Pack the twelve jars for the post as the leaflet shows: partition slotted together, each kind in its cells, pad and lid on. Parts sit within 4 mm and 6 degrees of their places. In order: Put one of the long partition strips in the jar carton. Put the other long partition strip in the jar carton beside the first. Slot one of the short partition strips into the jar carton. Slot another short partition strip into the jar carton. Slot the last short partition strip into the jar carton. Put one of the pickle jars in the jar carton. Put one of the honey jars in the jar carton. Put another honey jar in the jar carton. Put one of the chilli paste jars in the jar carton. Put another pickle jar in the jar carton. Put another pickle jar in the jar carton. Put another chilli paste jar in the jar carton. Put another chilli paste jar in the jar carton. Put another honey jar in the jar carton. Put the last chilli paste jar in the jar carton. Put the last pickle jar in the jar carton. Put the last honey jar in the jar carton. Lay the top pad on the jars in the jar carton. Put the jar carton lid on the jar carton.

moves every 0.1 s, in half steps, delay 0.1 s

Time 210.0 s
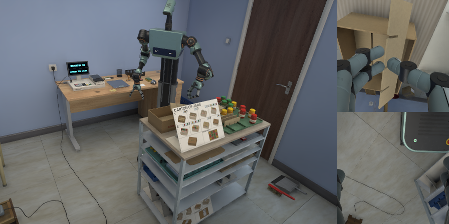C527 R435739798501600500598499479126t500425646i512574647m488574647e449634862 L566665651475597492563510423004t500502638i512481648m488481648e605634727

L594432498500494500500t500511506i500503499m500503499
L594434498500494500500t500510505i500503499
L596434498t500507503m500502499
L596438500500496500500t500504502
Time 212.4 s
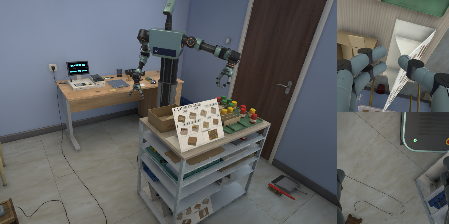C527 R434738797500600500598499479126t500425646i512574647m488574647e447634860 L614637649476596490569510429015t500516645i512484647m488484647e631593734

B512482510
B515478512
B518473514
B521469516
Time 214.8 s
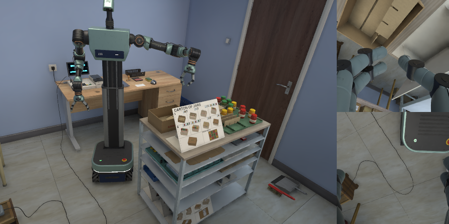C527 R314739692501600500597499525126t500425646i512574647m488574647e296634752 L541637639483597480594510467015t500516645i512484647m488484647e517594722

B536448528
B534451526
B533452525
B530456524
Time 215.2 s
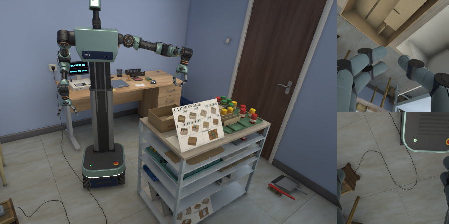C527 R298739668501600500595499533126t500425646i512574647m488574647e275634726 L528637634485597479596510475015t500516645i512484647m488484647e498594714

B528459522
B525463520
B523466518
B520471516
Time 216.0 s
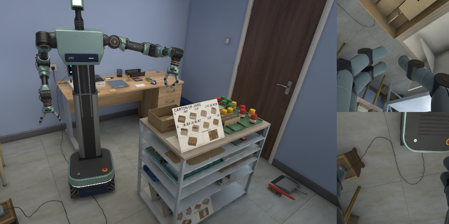C527 R281739635501600500591499542126t500425646i512574647m488574647e253634694 L514637625487597477598510485015t500516645i512484647m488484647e476594703

B505493504
B503497502
B503499502
B506498504
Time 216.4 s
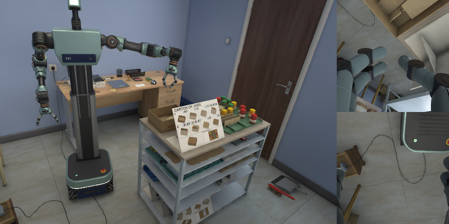C527 R280739632501600500590499543126t500425646i512574647m488574647e252634690 L512637624487597477599509486015t500516645i512484647m488484647e475594702

B511495506
B517493509
B522492512
B527490515
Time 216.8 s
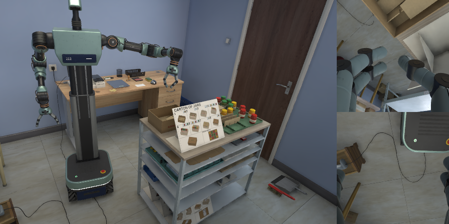C527 R281739625501600500589499545126t500425646i512574647m488574647e252634681 L514637623488596477599509488015t500516645i512484647m488484647e474594699

B532488518
B536487521
B540486523
B544484525
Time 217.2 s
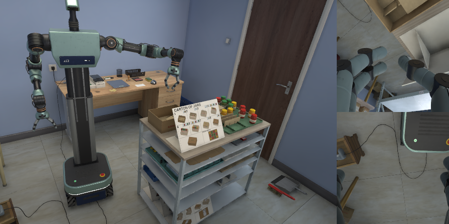C527 R284739606501600500586499551126t500425646i512574647m488574647e252634659 L517637618489597476599510494015t500516645i512484647m488484647e473594691

B548483527
B552482530
B555481531
B558479533
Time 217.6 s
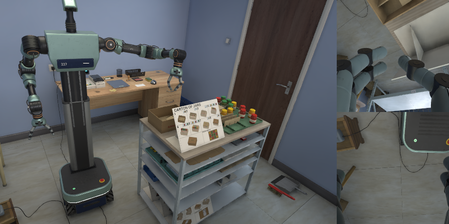C527 R292739579501600500582499558126t500425646i512574647m488574647e255634628 L522637611491597475600509502015t500516645i512484647m488484647e473594679

B561479534
B564478536
B566477538
B566477538
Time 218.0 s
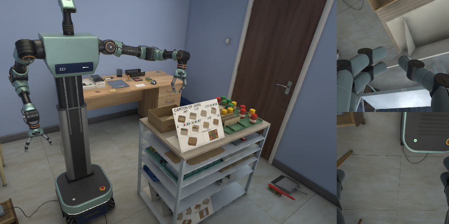C527 R304739546501600500575499566126t500425646i512574647m488574647e263634590 L530637602494596474599510513015t500516645i512484647m488484647e473594665

B568477538
B570476539
B571476540
B570476540
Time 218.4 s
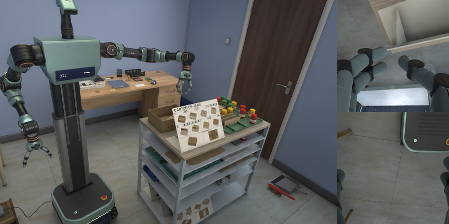C527 R322739512501600500567499575126t500425646i512574647m488574647e276634550 L540637594497597474596510525015t500516645i512484647m488484647e476594649

B570476540
B569476539
B567477538
B567477538
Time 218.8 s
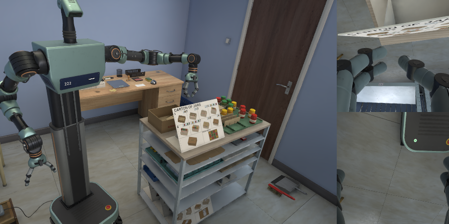C527 R344739479501600501557499582126t500425646i512574647m488574647e294634512 L551637587500597474593510536015t500516645i512484647m488484647e481594634

B565478537
B563478536
B561479535
B557480532
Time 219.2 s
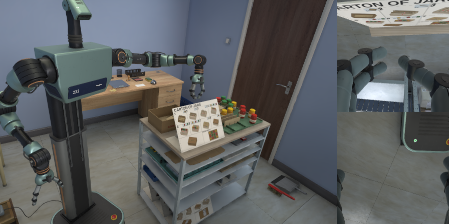C527 R368739451501600501548499588126t500425646i512574647m488574647e314634479 L561637582503597474588510546015t500516645i512484647m488484647e486594621

B554481531
B551482529
B547483527
B543485524
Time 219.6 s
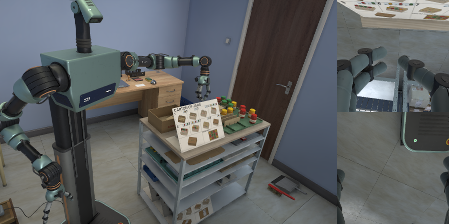C527 R391739430500600501539499592126t500425646i512574647m488574647e333634454 L571637578505597475583510554015t500516645i512484647m488484647e492594611

B540486523
B536487520
B529489517
B526490515
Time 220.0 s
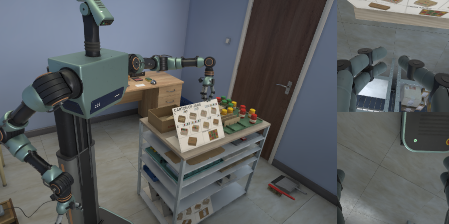C527 R408739417500600501533499594126t500425646i512574647m488574647e348634437 L578637576507597475580510560015t500516645i512484647m488484647e496594604

B521492512
B516494509
B510496506
B506498504
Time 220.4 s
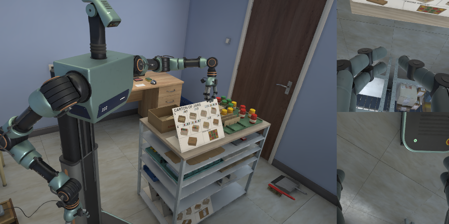C527 R416739410500600501530499595126t500425646i512574647m488574647e355634430 L581637575508597475578510562015t500516645i512484647m488484647e498593601

B503499502
B504498505
B509496511
B515494517
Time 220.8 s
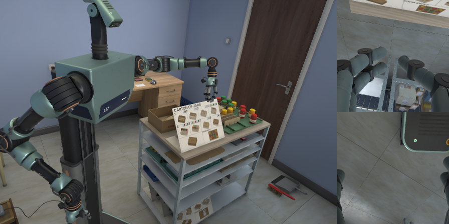C527 R419738409501600501529499596126t500425646i512574647m488574647e358634427 L580637577508596475577510563015t500516645i512484647m488484647e498594601

B521491523
B526489528
B531487534
B535486539
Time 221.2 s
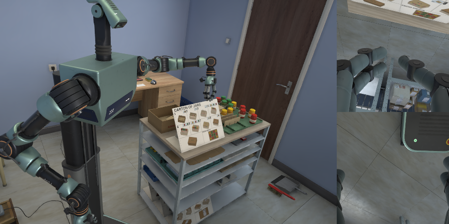C527 R432739402501600501521499598126t500425646i512574647m488574647e371634414 L581637581510597476572509569015t500516645i512484647m488484647e497594599

B539484544
B543483549
B547482553
B551480557
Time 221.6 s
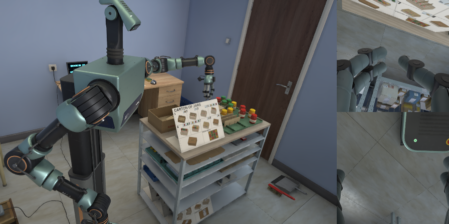C527 R457739391500600501507499600126t500425646i512574647m488574647e396634394 L580637589514596478561510578015t500516645i512484647m488484647e494594595

B555479562
B557478563
B560477567
B562477569
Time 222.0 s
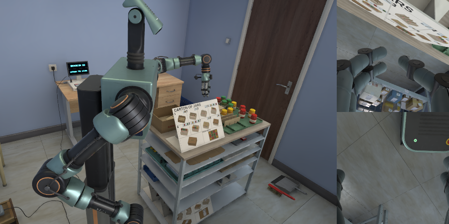C527 R494739383500600501488499599126t500425646i512574647m488574647e435634373 L577637600518597481546510589015t500516645i512484647m488484647e491594589

B565476573
B566476573
B569475576
B568475576
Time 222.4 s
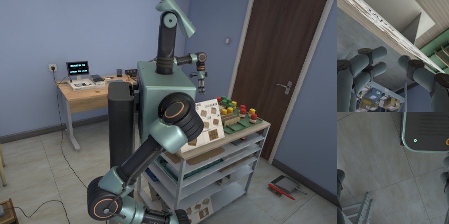C527 R538739382500600501467499594126t500425646i512574647m488574647e483634360 L570637612522596485525509596015t500516645i512484647m488484647e489594583

B570474578
B568475575
B568475576
B569475577
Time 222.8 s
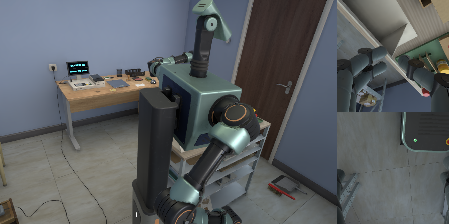C527 R583739391500600501446499584126t500425646i512574647m488574647e535634357 L562637623524597490502509600015t500516645i512484647m488484647e489594576

B567476574
B564477571
B562477569
B559477567
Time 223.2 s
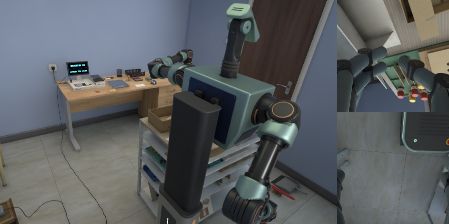C527 R624739411499600501428499570126t500425646i512574647m488574647e584634366 L551637632526597496479510597015t500516645i512484647m488484647e491594569

B556478563
B554479561
B552480558
B548482554
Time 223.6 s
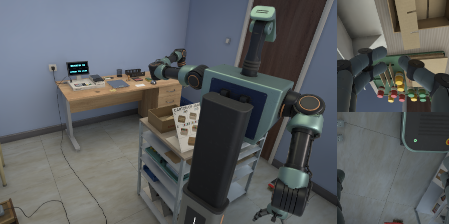C527 R654739434499600501416499555126t500425646i512574647m488574647e622634382 L539637636526597501461510592015t500516645i512484647m488484647e493594564

B543483548
B538484543
B535486540
B529488533
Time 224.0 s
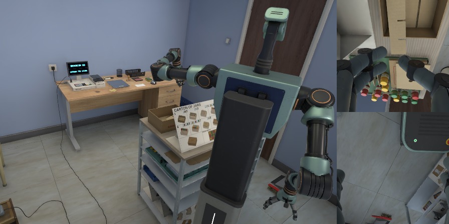C527 R674739455499600500409499542126t500425646i512574647m488574647e648634398 L531637639526597505448510585015t500516645i512484647m488484647e495594560

B525490528
B520491523
B515494517
B510496511
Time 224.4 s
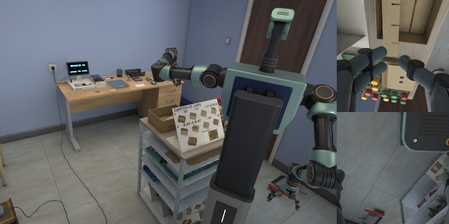C527 R683739468499600500406499534126t500425646i512574647m488574647e661634407 L526637640525597507441510580015t500516645i512484647m488484647e496594558

hold
hold
hold
hold
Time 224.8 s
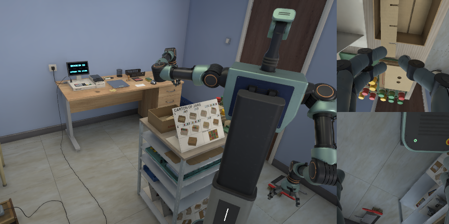C527 R684739470499600500406499533126t500425646i512574647m488574647e662634409 L525637640525597507440510580015t500516645i512484647m488484647e496593558

hold
hold
hold
hold
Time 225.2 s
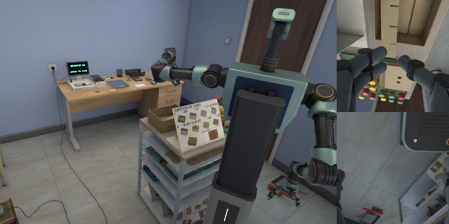C527 R684739470499600500406499533126t500425646i512574647m488574647e662634409 L525637640525597507440510580015t500516645i512484647m488484647e497594558

hold
L504516496
L508540494
L512570494
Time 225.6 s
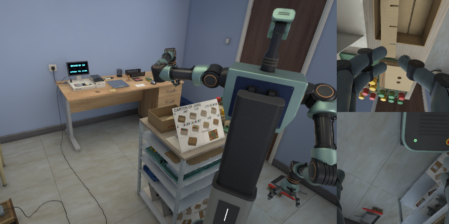C527 R684739470499600501406499533126t500425646i512574647m488574647e662634409 L525640639525597507440510580015t500516645i512484647m488484647e496595558

L512592494502500498500
L512608496
L510618494
L514620495
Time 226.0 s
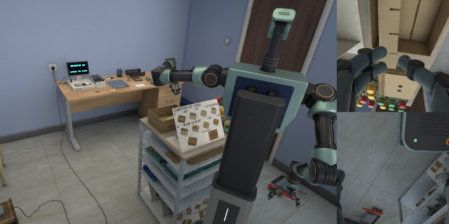C527 R684739470499600501406499533126t500425646i512574647m488574647e662634409 L528662639526596508441510580015t500516645i512484647m488484647e499607556

L512618494502500500500
L512608494
L510596494
L508574496
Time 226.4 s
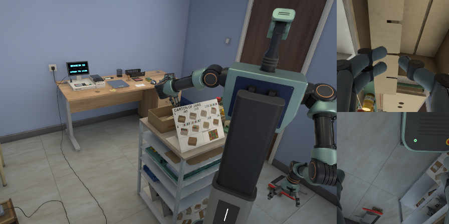C527 R684739470499600500406499533126t500425646i512574647m488574647e662634409 L530687638527596508441510580015t500516645i512484647m488484647e508623554

L504552498
L500524498
hold
hold
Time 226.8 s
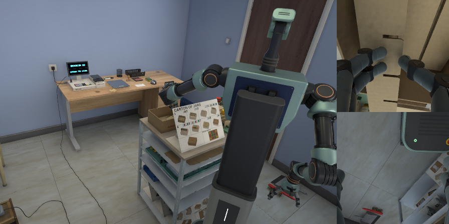C527 R684739470499600500406499533126t500425646i512574647m488574647e662634409 L531697638527596508441510580015t500516645i512484647m488484647e511627554

hold
L502498498
L502496498t500503500i500498499m500498499
L502482498
L502466498i500498500m500498500
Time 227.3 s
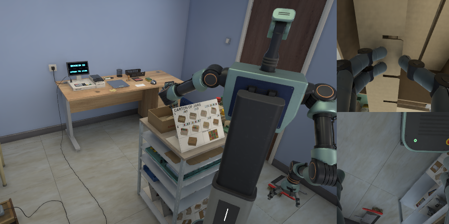C527 R684739470499600500406499533126t500425646i512574647m488574647e662634409 L531696637526596508441509580016t500517645i512484646m488484646e510627554

L506448496
L512432494
L520412493
L526394491
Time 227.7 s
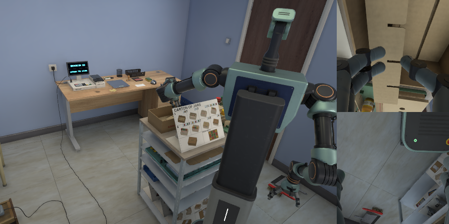C527 R684739470499600500406499533126t500425646i512574647m488574647e662634409 L532684637526596508441509580020t500519645i512482647m488482647e504619554

L530386489
L530388489
L532386489
L530388489
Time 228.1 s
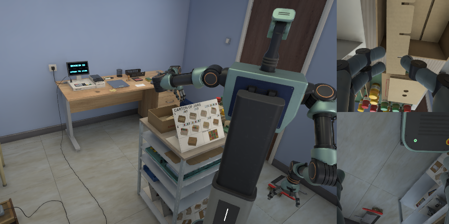C527 R684739470499600500406499533126t500425646i512574647m488574647e662634409 L538660635526596509440509580020t500519645i512482647m488482647e497602555

L528394491
L526406493
L520428493
L512452494
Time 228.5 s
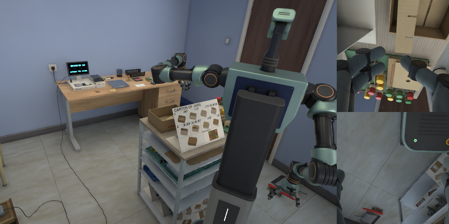C527 R684739470499600500406499533126t500425646i512574647m488574647e662634409 L544639634526596509441509580020t500519645i512482647m488482647e497595558

L506476496
hold
L502498498
hold
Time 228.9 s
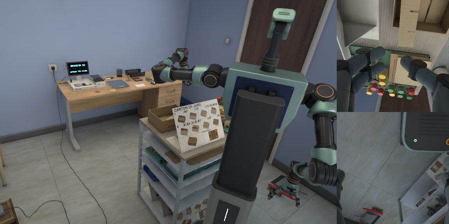C527 R684739470499600500406499533126t500425646i512574647m488574647e662634409 L545634634526596508441509580020t500519645i512482647m488482647e497596559

hold
B497501496
B492503489
B487504482
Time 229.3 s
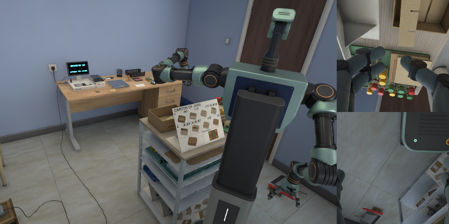C527 R684739469499600500406499534126t500425646i512574647m488574647e660634407 L546634634526596508441509580020t500519645i512482647m488482647e497596559

B481506474
B476508467
B471510460
B467512454
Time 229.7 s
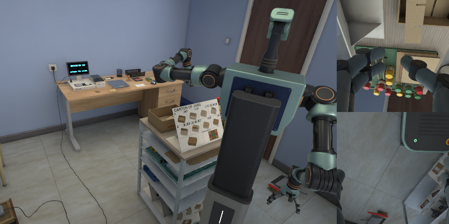C527 R676739455499600500409499542126t500425646i512574647m488574647e646634394 L554634632527596506449509585020t500519645i512482647m488482647e499595562

B462514448
B457516441
B454517436
B452519432
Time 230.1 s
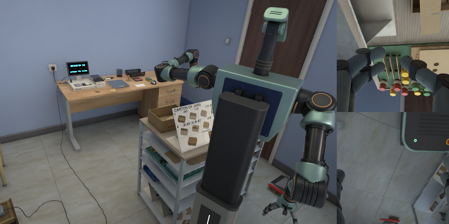C527 R659739432499600501417499556126t500425646i512574647m488574647e617634376 L567634627527596501463509593020t500519645i512482647m488482647e501596567

B448521427
B446521424
B444522421
B442523418
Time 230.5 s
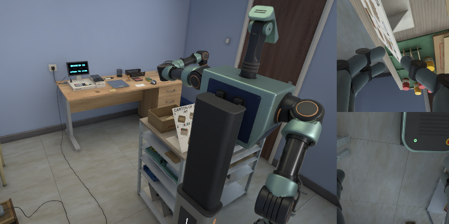C527 R629739406500600501432499574126t500425646i512574647m488574647e575634361 L584634616527596495485509598020t500519645i512482647m488482647e507596573

B443523419
B441524416
B441523418
B441523418
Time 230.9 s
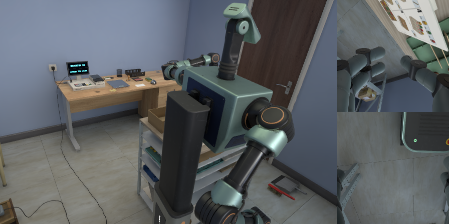C527 R591739385500600501453499588126t500425646i512574647m488574647e527634355 L598634600525596489510509599020t500519645i512482647m488482647e513596578

B442523418
B445522422
B447521425
B449520428
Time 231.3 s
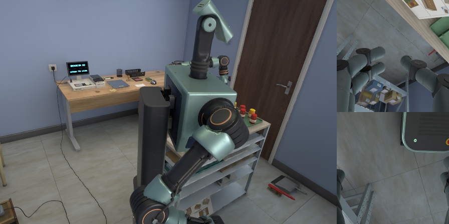C527 R549739375500600501475499597126t500425646i512574647m488574647e481634361 L608634582522596483534509594020t500519645i512482647m488482647e521596581

B452519432
B456517438
B458515442
B462513448
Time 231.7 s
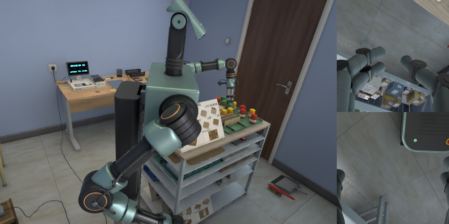C527 R514739375500600501495499600126t500425646i512574647m488574647e446634374 L614634566518596479552509585020t500519645i512482647m488482647e527596582

B467512454
B473510462
B478508468
B483506476
